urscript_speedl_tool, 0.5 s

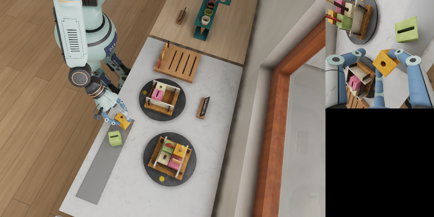R -117 793 306, 52 79 -33, -66 62 43, 53, tips 0 -42 147, 28 14 149, -27 14 149. Base. Camera 1734, 6 91 41, 100 -7 0

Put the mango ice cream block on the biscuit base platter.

speedl(in_tool([-0.128, -0.111, -0.039, 0.00, -0.08, -0.10]), a=5)
rq_move(185)
set_thumb([0.000, 0.000, 0.000])
set_index([0.000, 0.000, 0.000])
set_middle([0.000, 0.000, 0.000])
set_base([0.000, 0.000, 0.000])
